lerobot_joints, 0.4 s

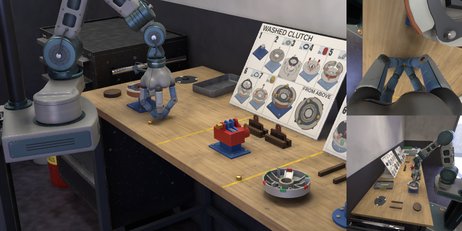R joints -75 91 13 130 0 37 -6, 386 78 25, 0 0 -100, 98 -18 0, 10, tips 0 -15 157, 15 0 157, 0 14 156, -14 0 157. Torso joints 586. Base. Camera 27 -1599 654, 22 91 -35, 97 -25 -5
{"j1.pos": -75.1, "j2.pos": 91.5, "j3.pos": 13.3, "j4.pos": 129.9, "j5.pos": -0.2, "j6.pos": 36.8, "j7.pos": -5.7, "grip.pos": 6, "thumb_x.pos": 0.0, "thumb_y.pos": -14.7, "thumb_z.pos": 157.1, "index_x.pos": 14.5, "index_y.pos": 0.0, "index_z.pos": 156.8, "middle_x.pos": 0.0, "middle_y.pos": 14.4, "middle_z.pos": 156.5, "ring_x.pos": -14.4, "ring_y.pos": 0.0, "ring_z.pos": 157.0, "t1.pos": 586.3, "forward.pos": 0.0, "left.pos": 0.0, "turn_left.pos": 0.0}

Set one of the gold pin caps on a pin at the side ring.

{"j1.pos": -75.0, "j2.pos": 91.4, "j3.pos": 9.9, "j4.pos": 129.4, "j5.pos": -0.2, "j6.pos": 40.7, "j7.pos": -5.8, "grip.pos": 0, "thumb_x.pos": 0.0, "thumb_y.pos": -11.8, "thumb_z.pos": 155.9, "index_x.pos": 9.8, "index_y.pos": 0.0, "index_z.pos": 154.6, "middle_x.pos": 0.0, "middle_y.pos": 10.1, "middle_z.pos": 153.9, "ring_x.pos": -8.9, "ring_y.pos": 0.0, "ring_z.pos": 153.9, "t1.pos": 586.4, "forward.pos": 0.0, "left.pos": 0.0, "turn_left.pos": 0.0}
